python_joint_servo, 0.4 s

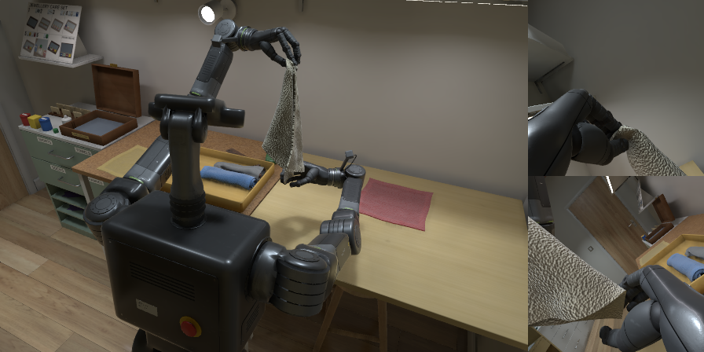R joints 70 4 -20 33 113 -105 -7, 535 -20 962, -85 51 -9, 49 85 17, 33, tips 15 21 125, 21 70 126, 4 68 126, -12 71 121, -28 73 109. L joints 109 3 -18 40 110 -88 -36, 530 -21 1337, -16 -76 -63, 2 64 -77, 0, tips 16 -37 125, 21 -51 126, 4 -48 124, -12 -47 122, -28 -49 109. Torso joints 206. Base. Camera -392 -356 1602, 77 35 -54, 41 -91 -1
right.servo_j([1.230, 0.070, -0.355, 0.571, 1.969, -1.834, -0.117])
right.gripper.move(0.033)
right.move_thumb(0.015, 0.021, 0.125)
right.move_index(0.021, 0.070, 0.126)
right.move_middle(0.004, 0.068, 0.126)
right.move_ring(-0.012, 0.071, 0.121)
right.move_little(-0.028, 0.073, 0.109)
left.servo_j([1.907, 0.049, -0.310, 0.689, 1.918, -1.537, -0.628])
left.gripper.move(0.000)
left.move_thumb(0.016, -0.037, 0.125)
left.move_index(0.021, -0.051, 0.126)
left.move_middle(0.004, -0.048, 0.124)
left.move_ring(-0.012, -0.047, 0.122)
left.move_little(-0.028, -0.049, 0.109)
torso.move(0.206)
base.move(0.000, 0.000, 0.000)

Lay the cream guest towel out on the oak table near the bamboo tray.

right.gripper.move(0.017)
right.move_thumb(0.015, 0.029, 0.125)
right.move_index(0.021, 0.060, 0.126)
right.move_middle(0.004, 0.059, 0.126)
right.move_ring(-0.013, 0.064, 0.121)
right.move_little(-0.028, 0.065, 0.109)
left.move_thumb(0.017, -0.058, 0.118)
left.move_index(0.020, -0.038, 0.121)
left.move_middle(0.005, -0.046, 0.123)
left.move_little(-0.028, -0.048, 0.109)
